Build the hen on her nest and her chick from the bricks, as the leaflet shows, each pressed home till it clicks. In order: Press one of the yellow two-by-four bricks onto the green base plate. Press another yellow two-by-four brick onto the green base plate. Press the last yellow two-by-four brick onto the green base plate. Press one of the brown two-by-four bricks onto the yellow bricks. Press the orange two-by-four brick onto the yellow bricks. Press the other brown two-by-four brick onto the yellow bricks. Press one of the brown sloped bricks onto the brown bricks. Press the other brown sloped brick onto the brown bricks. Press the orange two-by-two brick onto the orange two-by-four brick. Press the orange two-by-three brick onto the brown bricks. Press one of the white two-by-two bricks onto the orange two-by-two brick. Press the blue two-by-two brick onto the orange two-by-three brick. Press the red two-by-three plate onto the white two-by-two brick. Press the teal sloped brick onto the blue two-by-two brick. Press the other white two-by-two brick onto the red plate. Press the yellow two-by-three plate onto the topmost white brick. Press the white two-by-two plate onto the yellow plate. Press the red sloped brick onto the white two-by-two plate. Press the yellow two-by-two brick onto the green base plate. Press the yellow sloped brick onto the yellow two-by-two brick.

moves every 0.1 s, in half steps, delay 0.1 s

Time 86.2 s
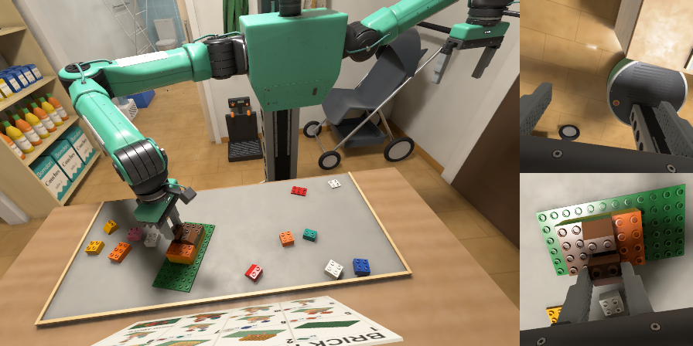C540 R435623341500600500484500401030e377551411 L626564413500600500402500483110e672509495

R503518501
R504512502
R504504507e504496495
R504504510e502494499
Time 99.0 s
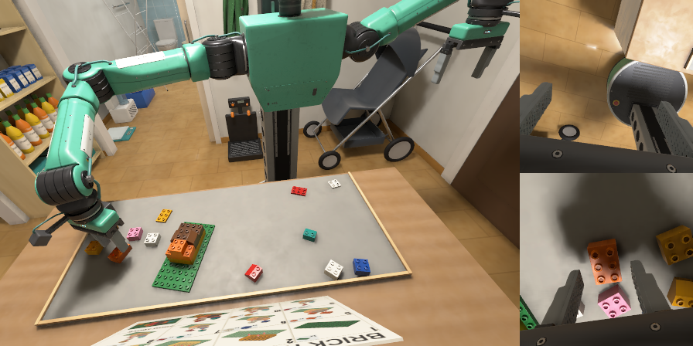C540 R394632338500600500404500529050e369554424 L626564413500600500402500483110e672510495

R501528502
R501514502498500501468
R499506503
hold
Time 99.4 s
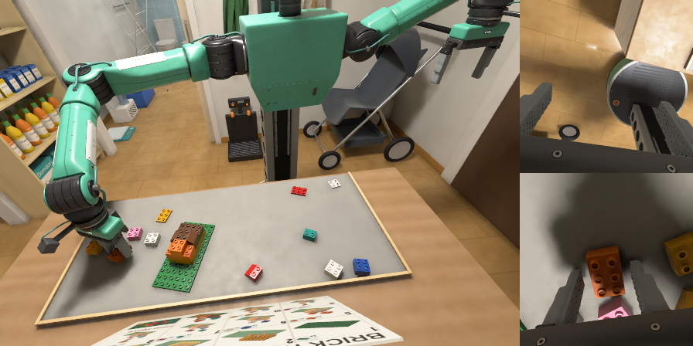C540 R395638338500600500404500529038e370555422 L626564413500600500402500483110e672509495

hold
R501494502
R501478502
R505456504
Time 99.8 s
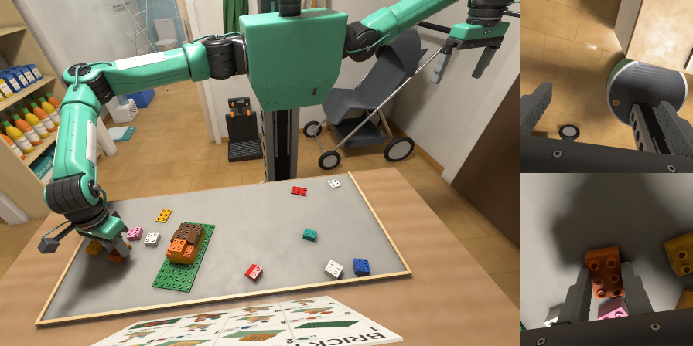C540 R395638338500600500404500529030e370555422 L626564413500600500402500483110e672509495

R523438509500498500500
R546430516500496500500
R573434522500494500500
R596440529502492499500
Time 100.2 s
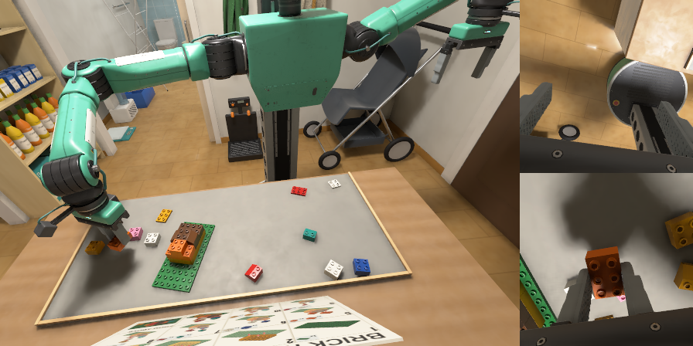C540 R399627339500600500404500528030e369553425 L626564413501600500402500483110e672509495

R609452533503492501500
R611460534502490499500e514484474
R606472533500490500500
R597482531500492500500
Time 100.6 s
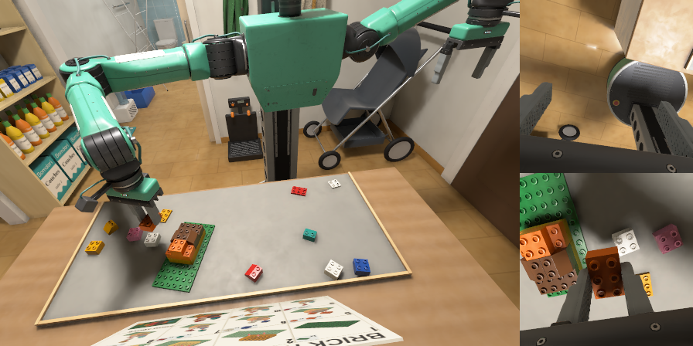C540 R421617345500600500403500522030e370551422 L626564413500600500402500483110e672510495

R585498526502494499500
R569510523502494499500
R545522514
R521526508499498498500
